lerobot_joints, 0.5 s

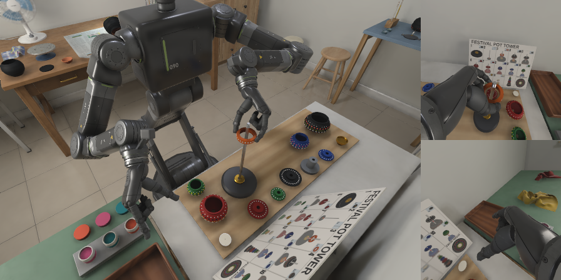R joints 9 36 -3 130 4 -85 102, 477 -339 993, 69 28 -67, 38 -93 0, 68, tips 15 -9 124, 15 103 125, 6 44 74, -10 40 66, -21 39 59. L joints 72 30 -74 128 30 -85 123, 441 -20 1054, 23 -63 -74, -94 -34 0, 36, tips 15 -12 124, 15 -81 126, 6 -45 63, -10 -42 56, -22 -42 51. Torso joints 323. Base. Camera 741 -383 1515, -55 41 -73, 61 79 -1
{"right_j1.pos": 8.6, "right_j2.pos": 35.9, "right_j3.pos": -2.6, "right_j4.pos": 130.3, "right_j5.pos": 3.8, "right_j6.pos": -85.3, "right_j7.pos": 102.1, "right_grip.pos": 71, "right_thumb_x.pos": 15.3, "right_thumb_y.pos": -9.4, "right_thumb_z.pos": 123.9, "right_index_x.pos": 15.2, "right_index_y.pos": 103.0, "right_index_z.pos": 124.6, "right_middle_x.pos": 6.0, "right_middle_y.pos": 44.0, "right_middle_z.pos": 74.4, "right_ring_x.pos": -9.7, "right_ring_y.pos": 40.1, "right_ring_z.pos": 66.5, "right_little_x.pos": -21.2, "right_little_y.pos": 38.9, "right_little_z.pos": 59.4, "left_j1.pos": 72.2, "left_j2.pos": 30.3, "left_j3.pos": -73.6, "left_j4.pos": 127.8, "left_j5.pos": 30.3, "left_j6.pos": -85.1, "left_j7.pos": 123.4, "left_grip.pos": 38, "left_thumb_x.pos": 15.0, "left_thumb_y.pos": -12.1, "left_thumb_z.pos": 124.1, "left_index_x.pos": 15.1, "left_index_y.pos": -81.0, "left_index_z.pos": 125.5, "left_middle_x.pos": 6.2, "left_middle_y.pos": -45.2, "left_middle_z.pos": 62.9, "left_ring_x.pos": -9.9, "left_ring_y.pos": -42.0, "left_ring_z.pos": 56.2, "left_little_x.pos": -21.6, "left_little_y.pos": -41.5, "left_little_z.pos": 51.3, "t1.pos": 323.4, "forward.pos": 0.0, "left.pos": 0.0, "turn_left.pos": 0.0}

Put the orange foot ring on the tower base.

{"right_j1.pos": 8.6, "right_j2.pos": 35.9, "right_j3.pos": -2.6, "right_j4.pos": 130.3, "right_j5.pos": 3.7, "right_j6.pos": -85.3, "right_j7.pos": 102.1, "right_grip.pos": 70, "right_thumb_x.pos": 15.1, "right_thumb_y.pos": -9.3, "right_thumb_z.pos": 124.0, "right_index_x.pos": 15.1, "right_index_y.pos": 102.4, "right_index_z.pos": 124.7, "right_middle_x.pos": 6.0, "right_middle_y.pos": 44.0, "right_middle_z.pos": 74.3, "right_ring_x.pos": -9.6, "right_ring_y.pos": 40.3, "right_ring_z.pos": 66.5, "right_little_x.pos": -21.6, "right_little_y.pos": 38.6, "right_little_z.pos": 59.3, "left_j1.pos": 59.3, "left_j2.pos": 31.8, "left_j3.pos": -83.2, "left_j4.pos": 122.1, "left_j5.pos": 11.5, "left_j6.pos": -73.9, "left_j7.pos": 126.9, "left_grip.pos": 22, "left_thumb_x.pos": 16.0, "left_thumb_y.pos": -27.2, "left_thumb_z.pos": 122.3, "left_index_x.pos": 16.3, "left_index_y.pos": -66.2, "left_index_z.pos": 123.7, "left_middle_x.pos": 6.2, "left_middle_y.pos": -44.9, "left_middle_z.pos": 62.8, "left_ring_x.pos": -10.0, "left_ring_y.pos": -42.2, "left_ring_z.pos": 55.8, "left_little_x.pos": -21.2, "left_little_y.pos": -41.5, "left_little_z.pos": 51.4, "t1.pos": 323.8, "forward.pos": -0.1, "left.pos": 0.1, "turn_left.pos": 0.0}
